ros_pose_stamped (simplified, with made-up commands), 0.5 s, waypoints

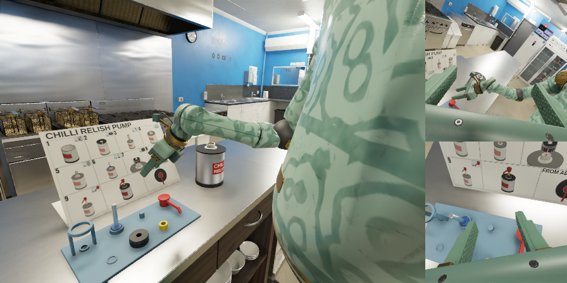R 501 -209 168, 64 1 -77, 2 -100 1, 56. L 477 140 557, -2 -100 -7, -94 -1 34, 110. Base. Camera 165 282 422, 27 -92 -28, -96 -29 3
right_pose: {position: {x: 0.5010, y: -0.2088, z: 0.1676}, orientation: {x: -0.941, y: -0.011, z: -0.338, w: 0.000}}
right_gripper: {position: 0.0560}
left_pose: {position: {x: 0.4775, y: 0.1397, z: 0.5567}, orientation: {x: 0.596, y: -0.424, z: 0.385, w: 0.563}}
left_gripper: {position: 0.1100}
base: {forward: 0.0000, left: 0.0000, turn_left: 0.000}

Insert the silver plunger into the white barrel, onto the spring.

right_pose: {position: {x: 0.5440, y: -0.1052, z: 0.1438}, orientation: {x: -0.932, y: -0.124, z: -0.339, w: 0.042}}
left_pose: {position: {x: 0.4778, y: 0.1399, z: 0.5566}, orientation: {x: 0.596, y: -0.424, z: 0.385, w: 0.563}}
base: {forward: 0.0000, left: 0.0001, turn_left: 0.000}
